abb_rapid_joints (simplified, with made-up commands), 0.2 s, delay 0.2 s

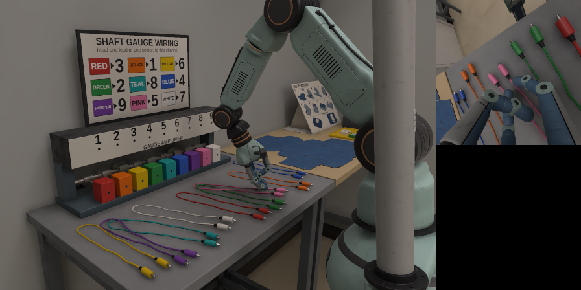R joints 6 30 111 -22 57 -24, 337 -119 893, -42 -28 -86, 71 49 -50, 26, tips 0 29 102, 15 9 147, -15 9 147. Torso joints 272. Base. Camera -174 737 1295, 62 -74 -27, -77 -64 1
MoveAbsJ [5.9,30.2,110.9,-21.8,56.8,-24.4], v10, fine, tool0;
g_MoveTo 26.1;
Set_thumb [0.0,28.7,102.0];
Set_index [15.0,8.5,146.8];
Set_middle [-15.0,8.6,146.8];
Set_torso [271.8];
Set_base [0.0,0.0,0.0];

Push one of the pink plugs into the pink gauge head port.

MoveAbsJ [8.2,31.0,109.6,-18.2,58.3,-21.7], v80, fine, tool0;
g_MoveTo 26.5;
Set_thumb [0.0,28.1,101.5];
Set_index [15.4,8.5,146.7];
Set_middle [-15.4,8.4,146.7];
